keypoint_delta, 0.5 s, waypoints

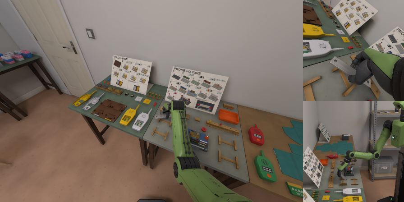R 104 624 511, 0 100 0, -16 0 99, 24, tips 15 28 124, 23 67 125, 7 67 125, -10 42 56. Base. Camera 699, 0 69 73, 100 0 0

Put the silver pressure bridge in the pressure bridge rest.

R499540499497499515501499487t500502500i500499500m500499500r500501500 B500500500
